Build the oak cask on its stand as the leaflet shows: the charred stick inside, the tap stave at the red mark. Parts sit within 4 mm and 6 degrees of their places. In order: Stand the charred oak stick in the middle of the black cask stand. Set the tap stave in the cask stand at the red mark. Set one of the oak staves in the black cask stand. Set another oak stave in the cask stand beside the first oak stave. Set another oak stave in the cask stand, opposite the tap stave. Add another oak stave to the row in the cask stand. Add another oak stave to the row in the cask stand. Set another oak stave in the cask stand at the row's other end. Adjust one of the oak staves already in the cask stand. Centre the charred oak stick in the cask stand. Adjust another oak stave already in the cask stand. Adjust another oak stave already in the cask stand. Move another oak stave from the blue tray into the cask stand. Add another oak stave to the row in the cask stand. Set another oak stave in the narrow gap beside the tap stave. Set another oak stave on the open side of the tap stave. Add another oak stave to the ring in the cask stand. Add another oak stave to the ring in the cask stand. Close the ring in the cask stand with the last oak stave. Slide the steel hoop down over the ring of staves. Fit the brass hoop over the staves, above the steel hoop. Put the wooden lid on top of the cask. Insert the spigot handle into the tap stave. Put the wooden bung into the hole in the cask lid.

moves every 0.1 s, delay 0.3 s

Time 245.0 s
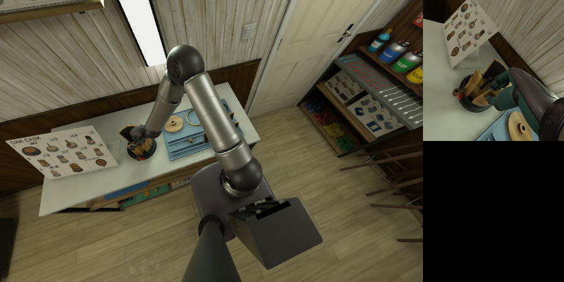C564 R403680338482598496415487551007t516534624i524555626m506557626r490543556l478542552e487560334

R489507506496498492500
R491507504497498494500
R495505502499499496500
R498503501
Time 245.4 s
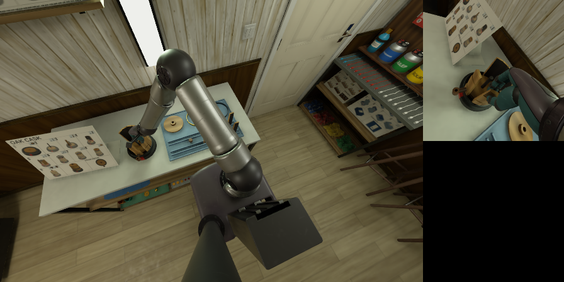C564 R400682340490599492413496550007t516534624i524555626m506557626r490543556l478542552e481560329

hold
hold
hold
Rt501507498i499495499m500497499
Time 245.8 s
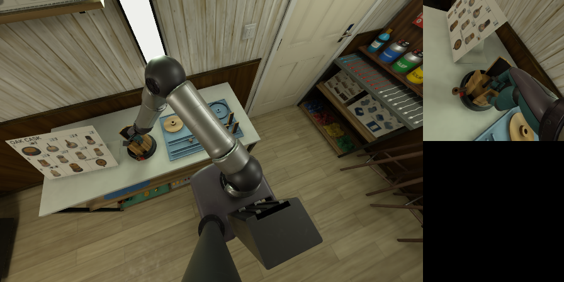C564 R398684340495599490413501548007t516534624i524555626m506557626r490543556l478542552e476560324

Rt500503500i500498500m500499500
Rt500499500i500501500m500501500
Rt500497500i500503500m500503500
Rt500495500i500506500m500505500
Rt500492499i500513499m500509499r500499502l500500502
